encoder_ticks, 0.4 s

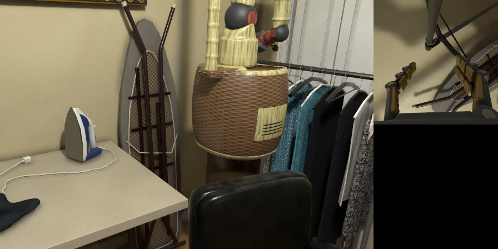R joints 87 7 38 133 100 67 119, 301 -303 518, 92 -12 -38, -28 48 -83, 95. Torso joints 493. Camera -987 1000 699, 76 -57 -32, -59 -81 4
3032,2123,2478,3566,3185,2811,3397,95,493

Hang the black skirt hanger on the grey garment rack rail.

done
